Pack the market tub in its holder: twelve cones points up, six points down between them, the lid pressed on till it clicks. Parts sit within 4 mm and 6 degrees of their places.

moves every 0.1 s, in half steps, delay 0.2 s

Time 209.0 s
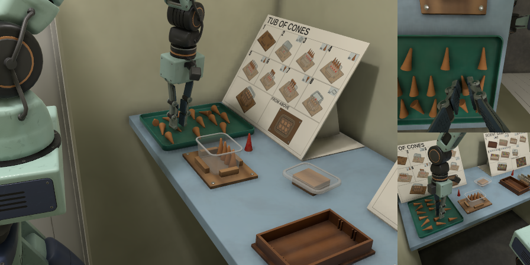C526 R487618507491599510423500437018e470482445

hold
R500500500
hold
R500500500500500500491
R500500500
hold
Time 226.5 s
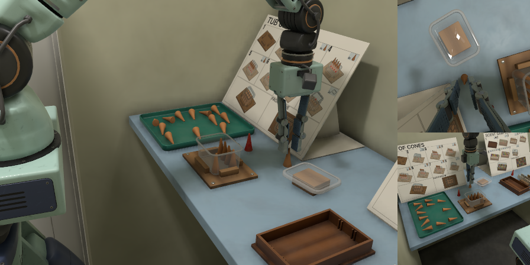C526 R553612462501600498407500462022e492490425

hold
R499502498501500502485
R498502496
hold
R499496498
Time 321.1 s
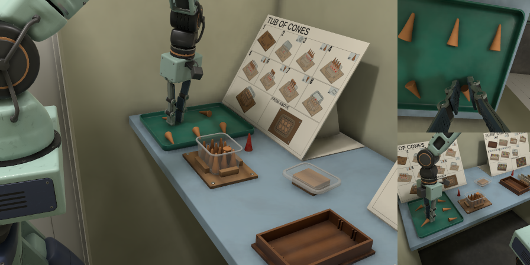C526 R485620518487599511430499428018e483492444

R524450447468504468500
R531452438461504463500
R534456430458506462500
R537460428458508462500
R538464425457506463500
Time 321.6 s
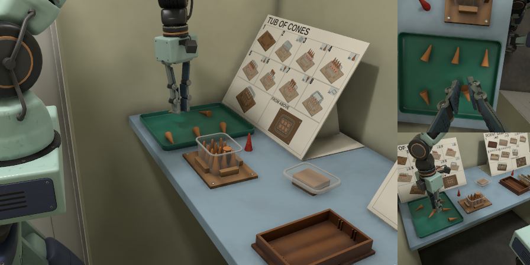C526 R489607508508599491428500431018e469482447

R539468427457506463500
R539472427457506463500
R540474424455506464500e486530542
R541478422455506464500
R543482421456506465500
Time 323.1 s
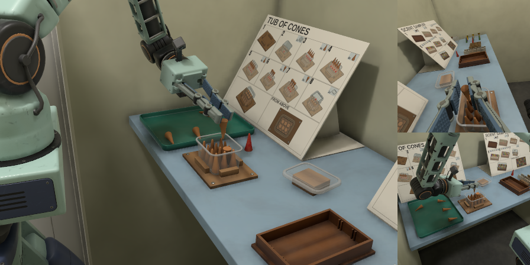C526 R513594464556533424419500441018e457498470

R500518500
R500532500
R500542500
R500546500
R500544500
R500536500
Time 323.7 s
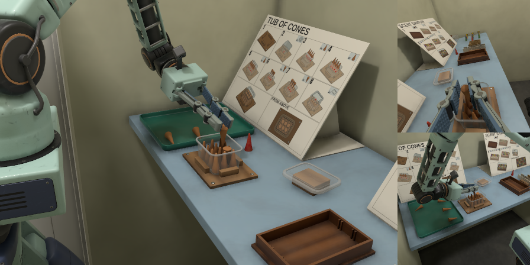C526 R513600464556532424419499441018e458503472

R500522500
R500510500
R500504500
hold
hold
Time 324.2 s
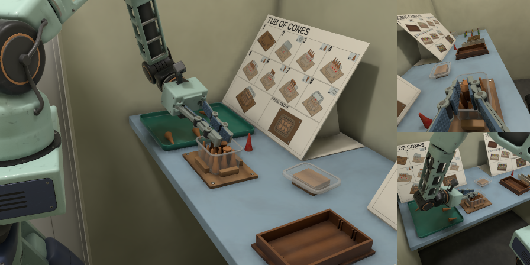C526 R513608464556532424419499441018e459509475

R500500500500500500504
hold
hold
hold
hold
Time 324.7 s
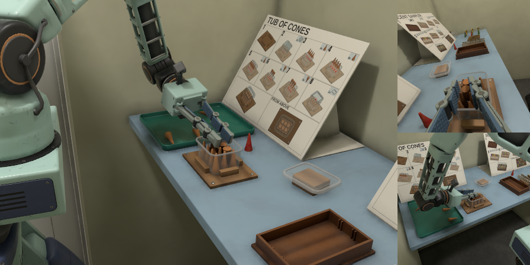C526 R513609464556532424419500441023e459509475

hold
R500498500
R499484503501500502500
R499470512506500504500
R498472538519500513500
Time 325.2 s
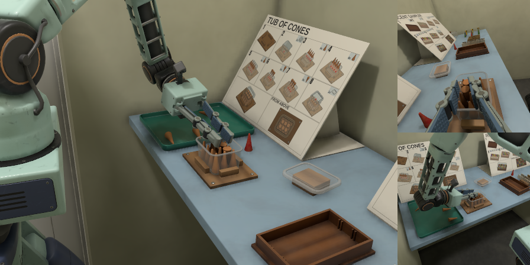C526 R513608464556532424419499441023e459509475

R495482566531498523500
R496490583540496530500
R496496588543496531500
R496500588544498533500
R496504592544496535500
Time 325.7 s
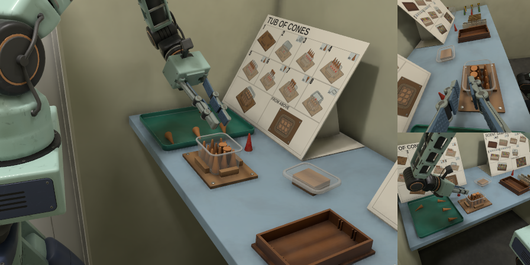C526 R512603479549560436421500439023e461497467

R497508589544496533500
R498510587542496534500
R498512587543496535500
R500514586544496535500
R500516586544498535500
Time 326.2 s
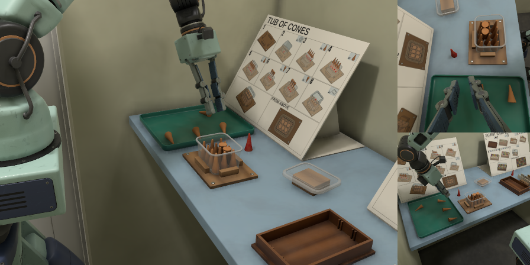C526 R511604503526591467423499436023e469491457

R499518584542498534500
R498520573536496532500
R500520562532496527500
R499520542524498520500
R499520527515500513500
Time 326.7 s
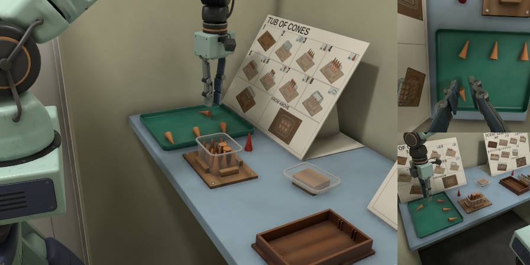C526 R511609524496600503425499434023e483497449

R499514512
hold
hold
hold
hold
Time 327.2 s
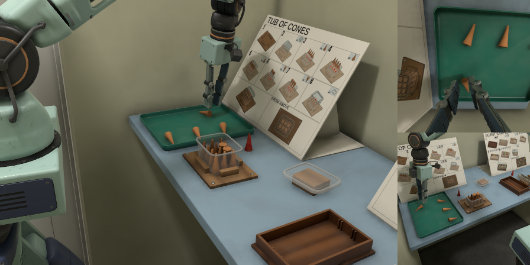C526 R510612529488599512425499433023e490503447

hold
R500512500500500500503
R500522500
R499532498
R498532501
R498526501
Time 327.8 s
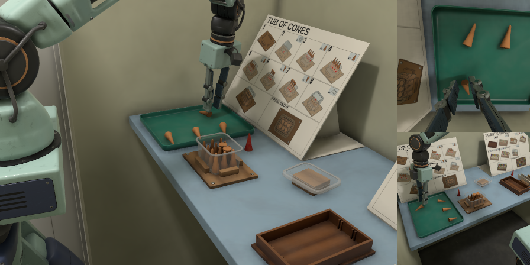C526 R511615529488599512425499433026e490504448

R500518500
R500510500
hold
hold
hold
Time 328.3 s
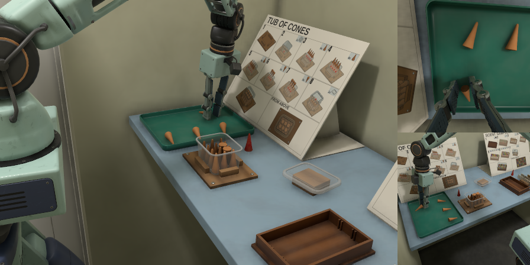C526 R510620529488599512425499433026e491507449

R500500500500500500491
hold
hold
hold
R501490497
R500474496499500498500
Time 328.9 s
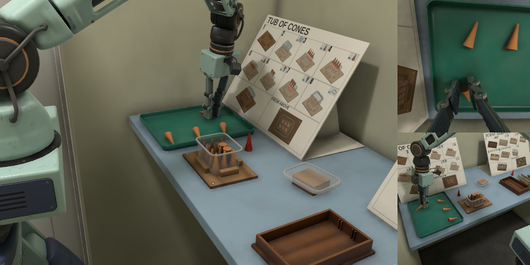C526 R510620529489599512425499433018e491507449

R500462480491500491500
R498460457476502480500
R497460435465502472500
R497460427460504466500
R499460421457504465500
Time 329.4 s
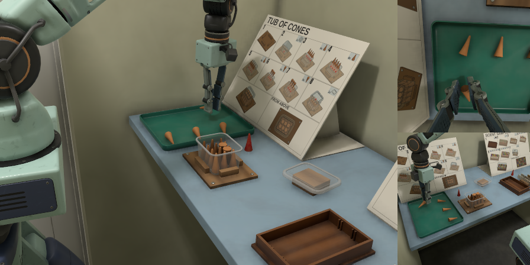C526 R510612523499600501425499434018e486500449

R498460419455504464500
R500464419455504464500
R500466419455504464500
R502468418456504465500e461504531
R501470416454504466500
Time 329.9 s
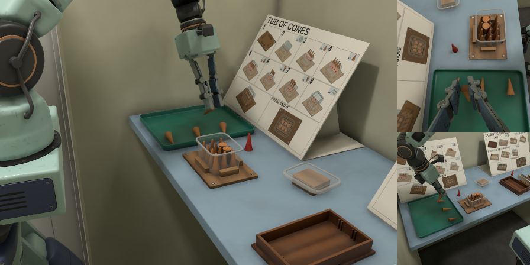C526 R510602502530589464423500437018e468490457

R503472415454504466500
R501476416454504466500
R503480420456504467500
R502488428463504471500
R501498445470502478500
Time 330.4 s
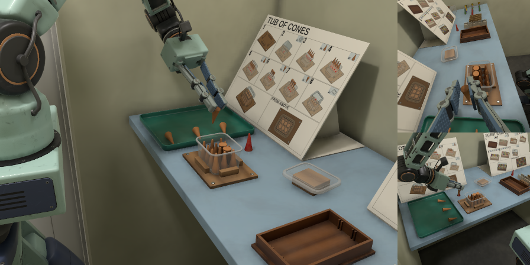C526 R510594480551555433420500439018e459492465

R500508461480502485500
R501510478488502492500
hold
hold
hold
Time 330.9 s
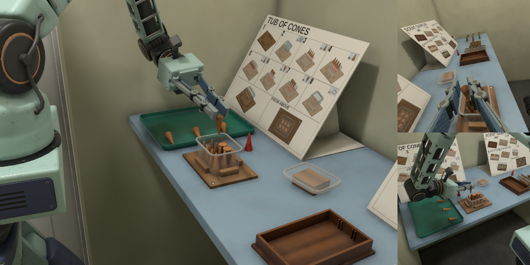C526 R511594469556532424419500441018e456500472

hold
R500512500
R500524500
R500536500
R500544500
R500544500
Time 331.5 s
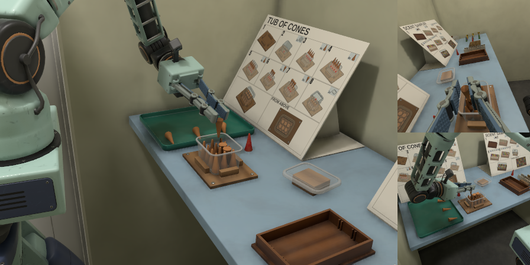C526 R511596469556532424419500441018e456502473

R500540500
R500528500
R500516500
hold
R500502500
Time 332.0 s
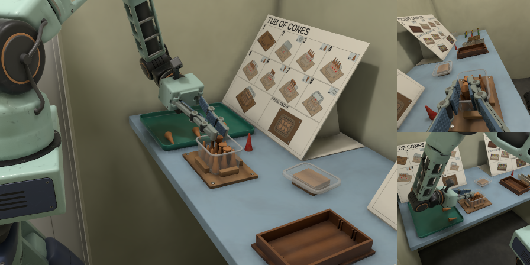C526 R511607469556532423419500441018e458510476

hold
hold
R500500500500500500504
hold
hold
hold
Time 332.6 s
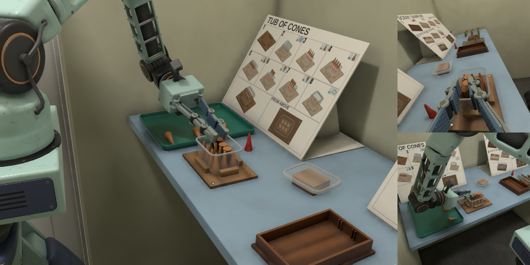C526 R511608469556532424419500441020e458511477

hold
hold
R500492500502504499500
R499478503503508501500
R501472511507520506500
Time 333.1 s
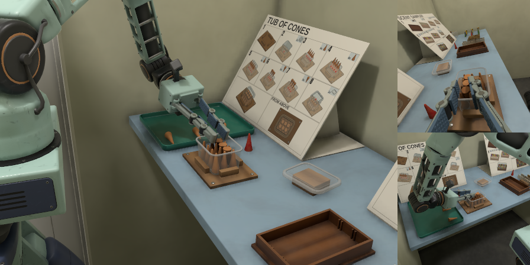C526 R511608469556532424419500441023e458511477

R500478520515540509500
R503488525519554509500
R502494528523562507500
R501498526525566506500
R501498526528568503500
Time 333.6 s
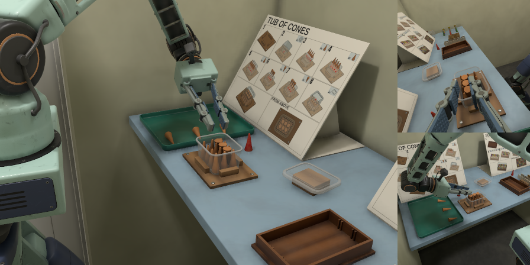C526 R511603473527545415405501470023e464510473

R500500524528568498500
R497502523526566495500
R497502521525568493500
R497502521524566491500
R497502521525568487500
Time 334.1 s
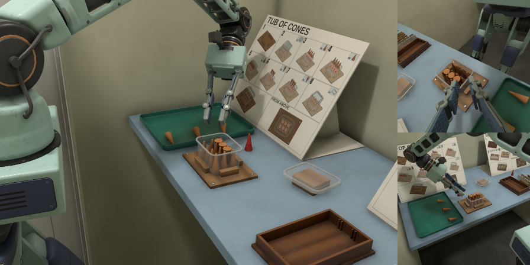C526 R510603480477566428405501531023e479517467

R494504520523566483500
R491504519519566480500
R489502520517568479500
R489502520514566478500
R489504520513566474500
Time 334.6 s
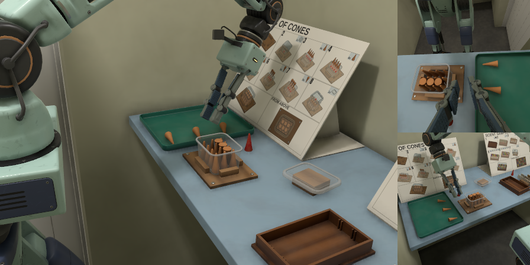C526 R509604485455582466441501581023e486506454

R488504521510568473500
R486504522505566473500
R484506523501564473500
R487506524496564473500
R485506525495566474500
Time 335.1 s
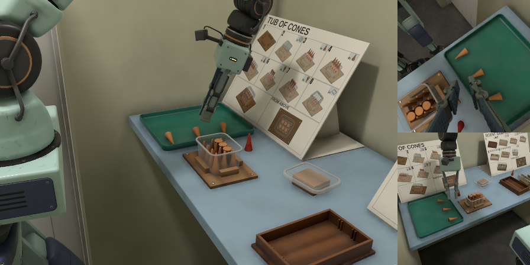C526 R505605491466594499500501600023e478487444

R484506527493566475500
R484508527489564476500
R485510529485566476500
R487510530482566480500
R486510531481566482500
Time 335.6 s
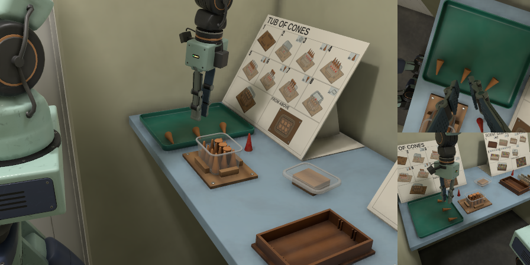C526 R501607498492600505558501582023e461478448

R489512529480560485500
R491512524482552489500
R493512519483542492500
R497514512489530494500
R498512510494518496500
